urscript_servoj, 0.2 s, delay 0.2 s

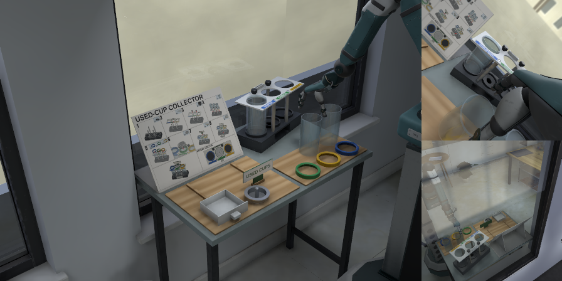R joints 89 28 129 -14 0, 83 -479 201, 0 -1 -100, 2 -100 1, 96, tips 15 -12 123, 21 101 126, 4 106 126. Torso joints 734. Base. Camera 1557 540 1077, -58 -64 -50, -73 68 -3
servoj([1.5533, 0.4847, 2.2517, -0.2460, -0.0051])
rq_move(0)
set_thumb([0.015, -0.012, 0.123])
set_index([0.021, 0.101, 0.126])
set_middle([0.004, 0.106, 0.126])
set_torso([0.734])
set_base([0.000, 0.000, 0.0000])

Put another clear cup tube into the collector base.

servoj([1.5556, 0.5420, 2.2359, -0.2874, -0.0069])
set_index([0.021, 0.106, 0.124])
set_base([0.000, 0.000, -0.0002])
